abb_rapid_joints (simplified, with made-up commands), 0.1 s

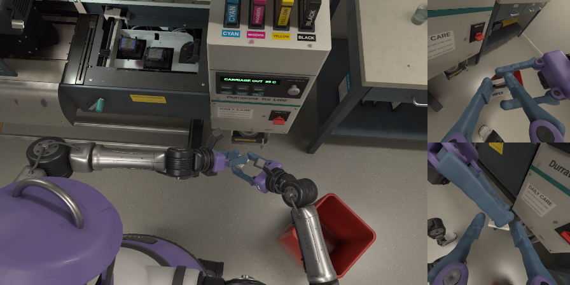R joints -16 42 4 119 -103 56 -36, 414 -266 890, 49 65 -58, 74 -66 -13, 52. L joints 61 -2 -92 84 -145 37 79, 429 -247 907, 30 -75 -59, -49 -65 58, 23. Torso joints 284. Camera 127 -211 1873, 33 4 -94, 8 -100 -2
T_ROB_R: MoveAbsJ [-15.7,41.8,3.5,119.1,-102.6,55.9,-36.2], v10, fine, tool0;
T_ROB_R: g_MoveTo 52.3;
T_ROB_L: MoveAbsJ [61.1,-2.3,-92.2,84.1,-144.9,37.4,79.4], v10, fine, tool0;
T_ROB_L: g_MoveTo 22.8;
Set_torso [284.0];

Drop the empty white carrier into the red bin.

T_ROB_R: MoveAbsJ [-15.8,41.8,3.6,119.1,-102.6,55.9,-36.3], v10, fine, tool0;
T_ROB_R: g_MoveTo 12.3;
T_ROB_L: g_MoveTo 0.0;
